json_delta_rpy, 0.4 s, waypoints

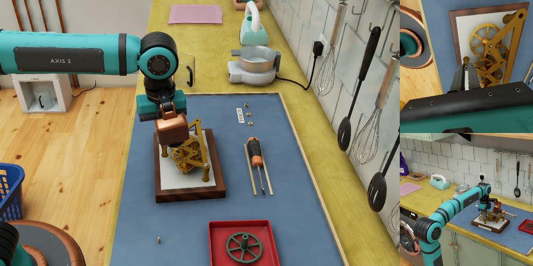R 594 42 105, 0 0 -100, 98 22 0, 9. Camera 654 -714 694, 3 79 -61, 100 -4 1

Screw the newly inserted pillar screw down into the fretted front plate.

{"arm": {"position": {"x": -0.2, "y": 0.1, "z": -0.2}, "rotation": {"roll": 0.0, "pitch": 0.0, "yaw": -60.8}, "grip": 0.07}}
